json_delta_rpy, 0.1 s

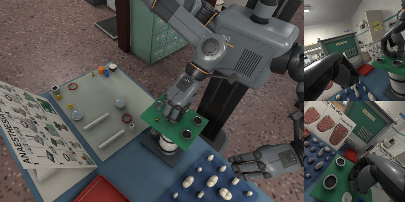R 503 -27 232, -1 1 -100, 99 -17 -1, 28, tips 18 25 124, 26 69 124, 6 70 124, -13 42 57. L 529 178 235, 23 -53 -82, -84 31 -44, 0, tips 16 -38 123, 24 -49 124, 6 -50 124, -13 -51 121. Base. Camera 849 101 723, -53 -35 -77, -62 78 7

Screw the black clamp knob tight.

{"right": {"position": {"x": 0.6, "y": 0.1, "z": -0.1}, "rotation": {"roll": -0.4, "pitch": -0.1, "yaw": -11.5}, "grip": 0.13}}
